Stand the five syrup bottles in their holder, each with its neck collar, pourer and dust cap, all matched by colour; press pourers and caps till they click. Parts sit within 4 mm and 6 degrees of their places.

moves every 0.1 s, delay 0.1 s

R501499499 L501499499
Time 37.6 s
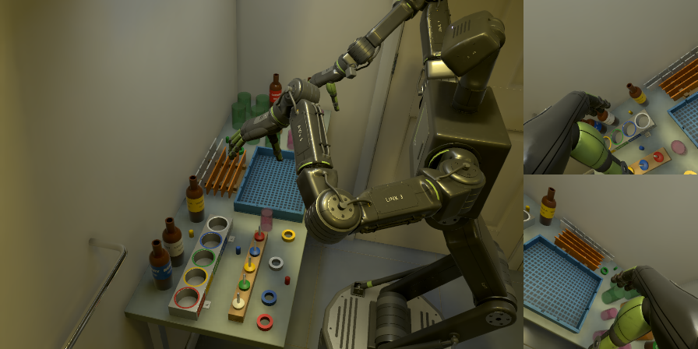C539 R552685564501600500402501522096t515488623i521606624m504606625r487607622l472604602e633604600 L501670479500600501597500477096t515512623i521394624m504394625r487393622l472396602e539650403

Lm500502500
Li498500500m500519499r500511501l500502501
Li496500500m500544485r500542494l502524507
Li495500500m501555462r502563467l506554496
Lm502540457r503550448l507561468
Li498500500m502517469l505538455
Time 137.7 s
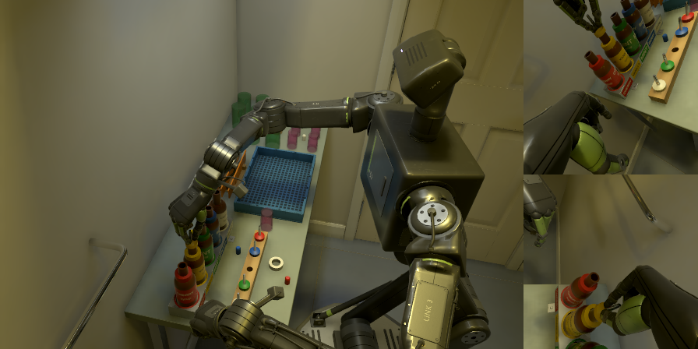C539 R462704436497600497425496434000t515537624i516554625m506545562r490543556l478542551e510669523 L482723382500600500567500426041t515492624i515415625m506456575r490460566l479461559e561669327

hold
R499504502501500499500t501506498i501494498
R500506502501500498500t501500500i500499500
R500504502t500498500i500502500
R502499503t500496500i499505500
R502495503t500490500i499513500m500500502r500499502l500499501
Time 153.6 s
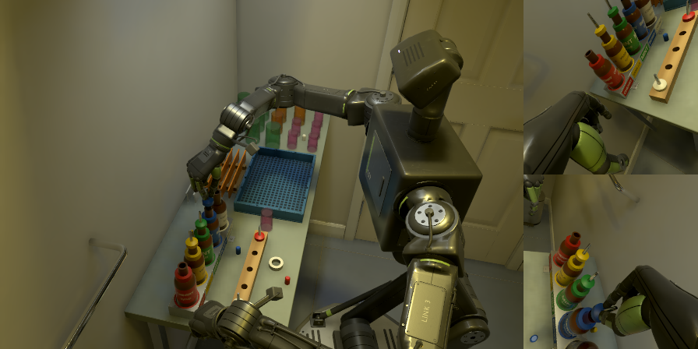C539 R468698469498600498420497439000t516534625i517552626m506544566r490542559l478541553e521665553 L481723382500600500567500426041t515492624i515415625m506456575r490460566l479461559e562669327

Rt501507498i501493498m500500499r500500499
Rt501508498i501492497m500500498r500500498l500500499
Rt501509497i501491496
R501499500t500505499i500494498
R501500501t500504499i500496499m500500501
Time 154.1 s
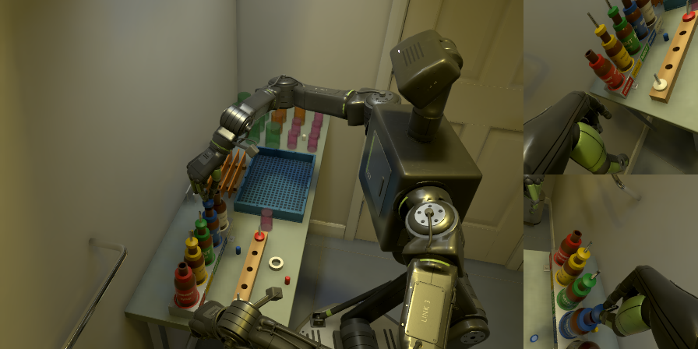C539 R468699469498600498420497439000t516535624i517552625m506544565r490542558l478541552e521666553 L481723382500600500567500426041t515492624i515415625m506456575r490460566l479461559e562669327

R501506501i501495498r500500501l501500501
R501512501m500500502
R501514501
R501513501
R502513502t501506498
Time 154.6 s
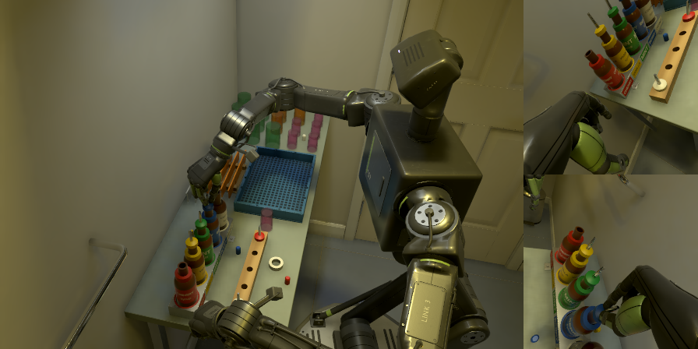C539 R468703469498600498421497439000t516535624i517550625m506544566r490542558l479541553e522668553 L481723382500600500567500426041t515492624i515415625m506456575r490460566l479461559e562669327

R502516502t501507498i501495499m500500499
R500518503t500508498i501493498m500500498r500500499l500500499
R500519503t500507498i501495498
Rm500501500
Rm500500501r500500501l501500501
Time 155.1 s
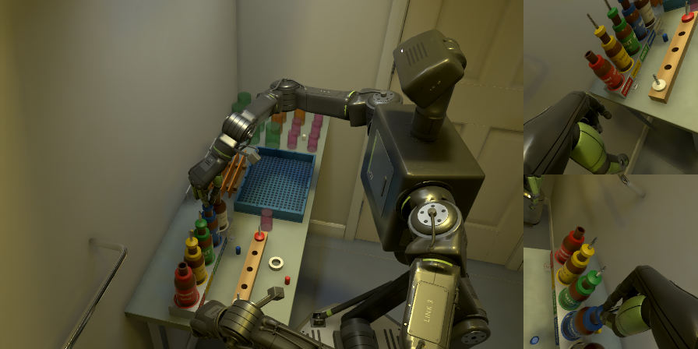C539 R469704469496600497421495439000t515535624i517550625m506544565r490542558l478541552e522669553 L482723382500600500567500426041t515492624i515415625m506456575r490460566l479461559e561669327

Rm500500502
R500519503
R500518503l500500501 L499499503
R500513503t500504499i500500499m500499502r500500502l501500502 L503498510500501500500
R500508503t500498500i499509501m500499505l500500503 L508497520500502500500
R500503503t500493500i498515501m500499507r500497504l501498505 L515496532500502500500
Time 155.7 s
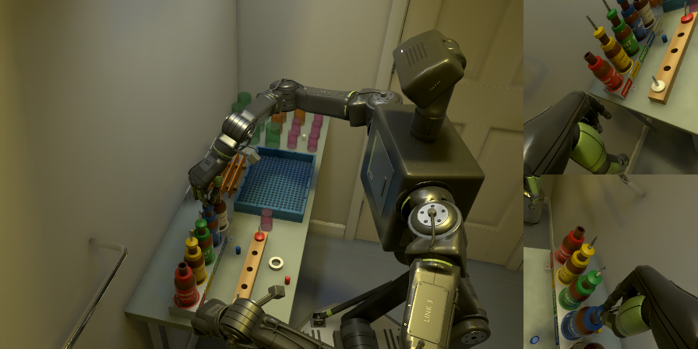C539 R469704469497600498421496439000t515535624i517550624m506544567r490542559l479541554e522669553 L483723384500600500566500425041t515492624i515415625m506456575r490460566l479461559e561669327

R501499503t500492501i498516501m500500503r500498504l500499504 L520495541500503500500
R501494502t499493501i499509500m500500504l500499503 L523496546499504500500
R502488501m500501504r500500502 L524499546499504500500
R503481500t500499500m500500503r500500502 L524502546500503500500
R501475501t500501500m500500501 L524505546501503500500
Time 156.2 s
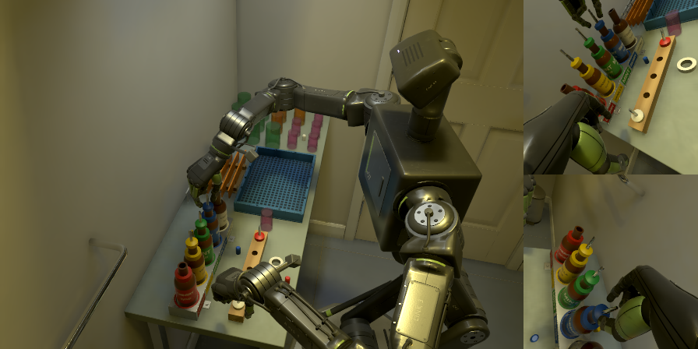C539 R468701469498600498421497439014t515526625i515567625m506543574r490540565l478539559e521666553 L494722407500600499561499421041t515492624i515415625m506456575r490460566l479461559e555672331

R498471503500499500500 L523509546501503501500e479513515
R493473507500497499500 L521511545500503500500
R485492515500496499500 L520513545500503500500
R478514521501496499500 L520516544500503500500
R478532520 L520519543500503500500
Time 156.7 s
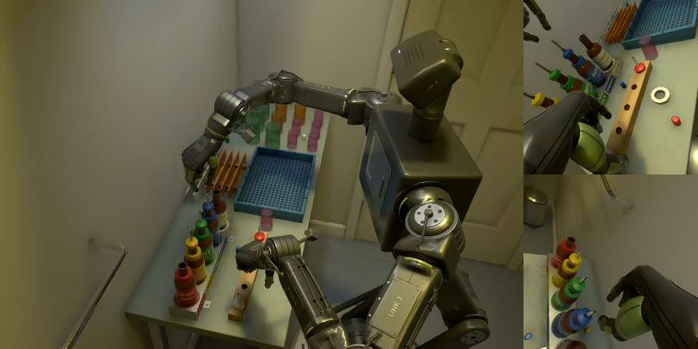C539 R465691472499600498423498436013t515527625i515567625m506543574r490540566l478539560e521662553 L505727430500600500557500418041t515492624i515415625m506456575r490460566l479461559e545680339

R481541515501501500500 L519520542500503501500
R486546511501503500500 L518521539
R490547508500504500500 L515520533500501500500
R493548506500503501500 L511516524500501500500
R495548504501502501500 L507511515
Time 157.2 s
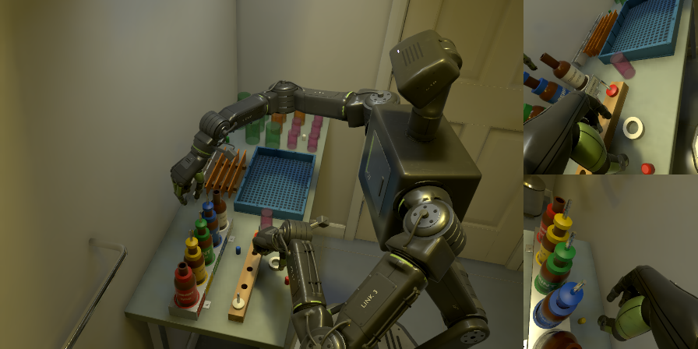C539 R454716481500600499421500438013t515527625i515567625m506543574r490540566l478539560e523674553 L515740453500600499553499416041t515492624i515415625m506456575r490460566l479461559e536696358

R496545503 L504506506
R497540502500501500500 L502501501500501500500
R498530501
R499518501
R501508500
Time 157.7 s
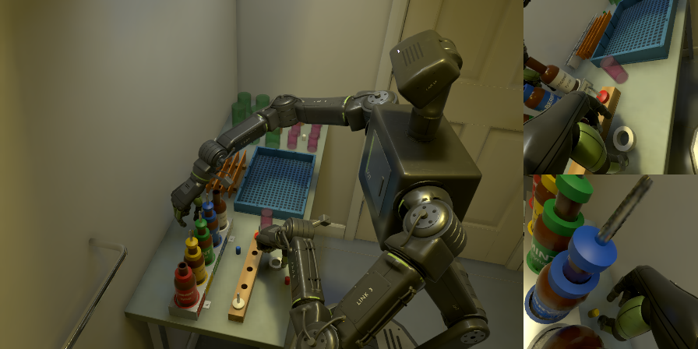C539 R452738482501600500420500440013t515527625i515567625m506543574r490540566l478539560e524682550 L516742456500600499553499415041t515492624i515415625m506456575r490460566l479461559e536697359

hold
hold
R501499500
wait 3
L501500499
hold
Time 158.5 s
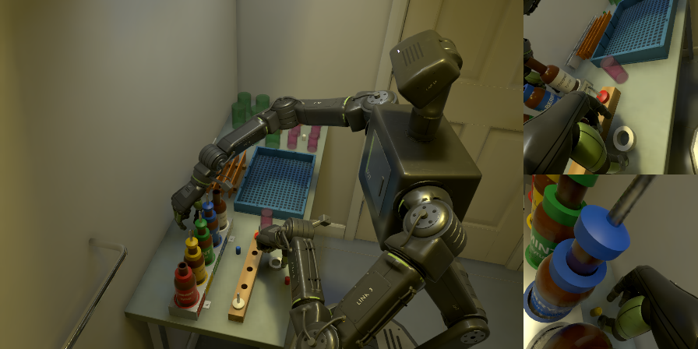C539 R452739483500600500420500440013t515527625i515567625m506543574r490540566l478539560e524683550 L516742456500600499553500415041t515492624i515415625m506456575r490460566l479461559e536697359

hold
hold
R501503499
R502509498
R502514498500500501500
R501515499
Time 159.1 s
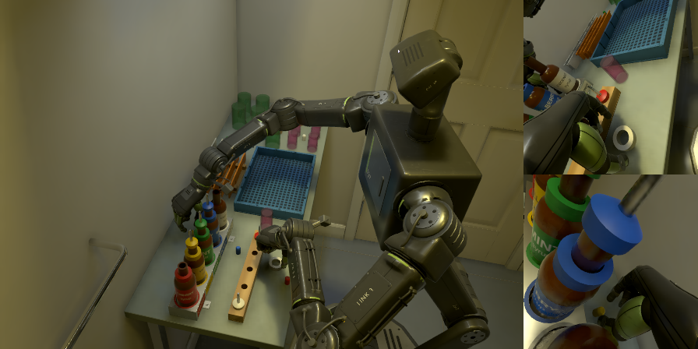C539 R452742482500600500420500440013t515527625i515567625m506543574r490540566l478539560e524683550 L516742456500600499553500415041t515492624i515415625m506456575r490460566l479461559e536697359

R501512500
R501508500
R501504499
hold
hold
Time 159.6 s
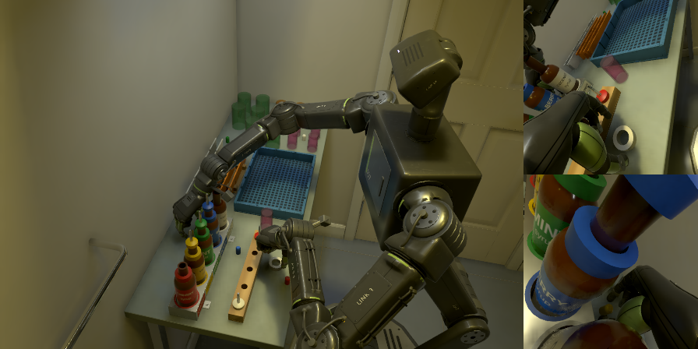C539 R452748482499600500420499440013t515527625i515567625m506543574r490540566l478539560e525686549 L516742456500600499553500415041t515492624i515415625m506456575r490460566l479461559e536697359

R501498500
hold
hold
hold
R501498499
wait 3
Rt500506500i500496500
hold
R501499500t500505500i500496500
Rt500505500i500496500
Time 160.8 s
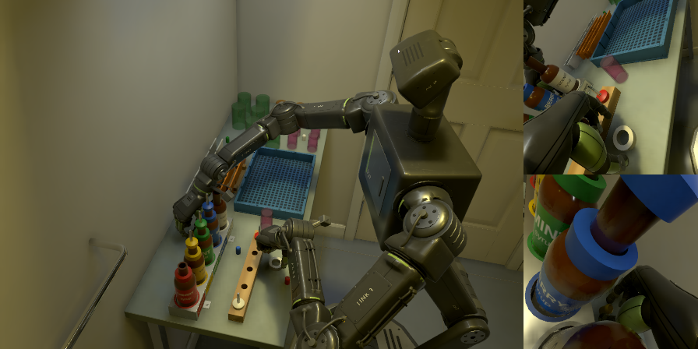C539 R452748482499600500420499440006t515532625i515564625m506543574r490540566l478539560e525686549 L516742456500600499553500415041t515492624i515415625m506456575r490460566l479461559e536697359

Rt500505500i500496500
Rt500505500i501495500
Rt500504499i500496499m500500499
Rt500507497i501493497m500500497r500500497l501500497
Rt501507497
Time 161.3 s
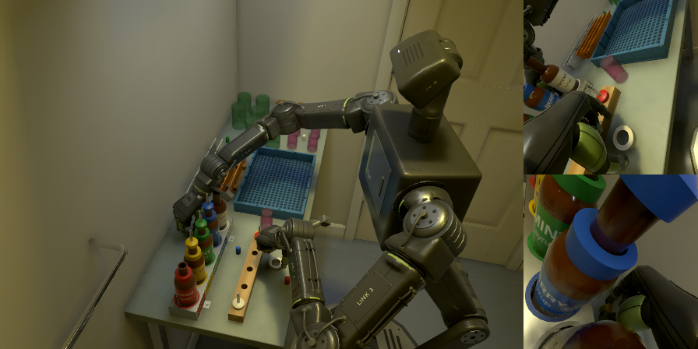C539 R452747482499600500420499440002t515535625i515561625m507543573r490540565l479539559e525686549 L516742456500600499553500415041t515492624i515415625m506456575r490460566l479461559e536697359

Rt501510497i501491498m500500497r500500497
Rm500500497r500500497l500500498
Rt501509498m500500497l500500498
Rm500500497r500500497l500501498
R501492499
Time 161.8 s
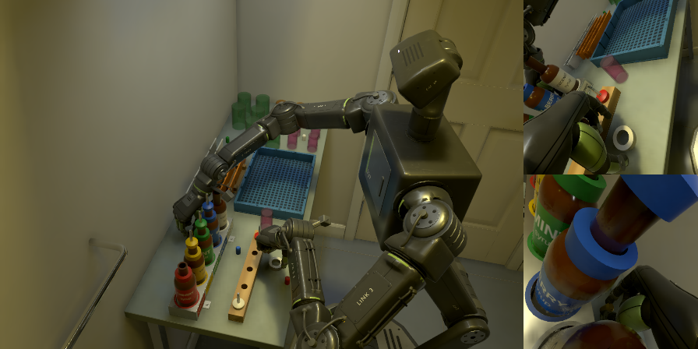C539 R452748482499600500420499440001t515536625i515560626m507544569r490540561l479539555e525686549 L516742456500600499553500415041t515492624i515415625m506456575r490460566l479461559e536697359

R501481499m500500497r500501498l500501498
R501467495
R501455491500499500500
R501448486500498500500m500501498r500501499l500501499
R500446483500497500500
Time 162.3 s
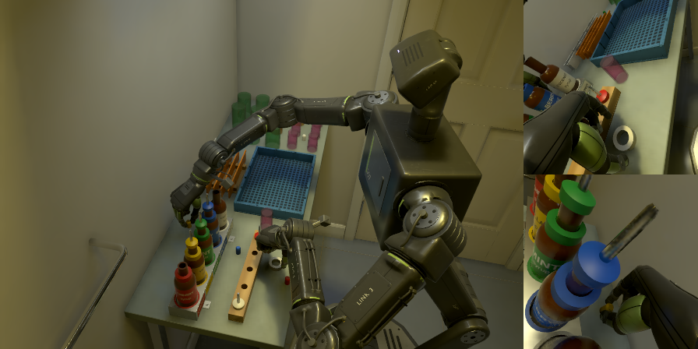C539 R452732479499600500421499439001t515536625i515560626m507544566r490541559l478541553e523681550 L516742456500600499553500415041t515492624i515415625m506456575r490460566l479461559e536697359

R499447479500497499500
R499448476500497499500r499501499
R500451471500496500500
R502454466500495500500
R506459462500495500500
